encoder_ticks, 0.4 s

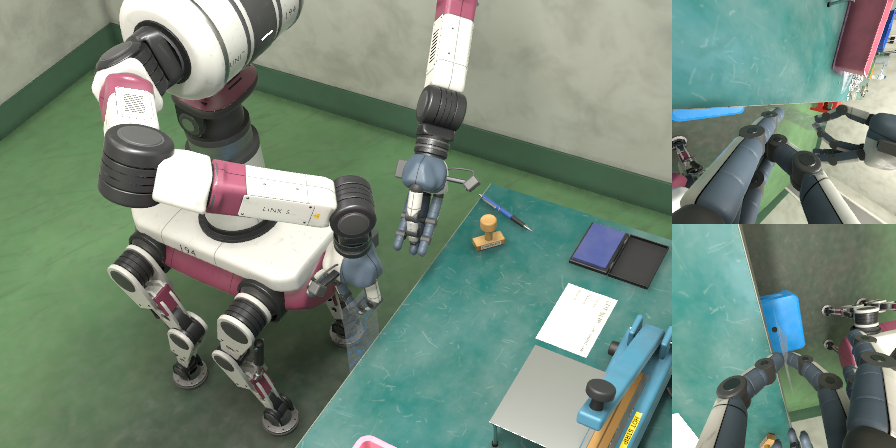R joints 124 47 52 94 -72 -70 -136, 577 -307 94, -9 1 -100, -99 10 9, 0, tips 0 -9 146, 23 78 145, 0 7 149, -23 78 145. L joints 112 11 59 88 -49 -15 144, 592 -148 110, 11 -75 -66, 9 -65 75, 0, tips 0 -23 137, 23 -9 156, 0 -32 157, -23 -9 156. Torso joints 146. Camera 1226 -1113 1268, -46 56 -69, 83 54 -12
3457,2577,2634,3115,1223,1250,503,0,0,-9,146,23,78,145,0,7,149,-23,78,145,3321,2177,2719,3050,1487,1881,3688,0,0,-23,137,23,-9,156,0,-32,157,-23,-9,156,146

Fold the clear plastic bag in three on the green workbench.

3387,2489,2658,2926,1274,1236,406,0,0,4,141,23,78,145,0,-13,139,-23,78,145,3184,2145,2804,2954,1485,1927,3597,0,0,-30,131,23,-9,155,0,-17,155,-23,-9,155,145
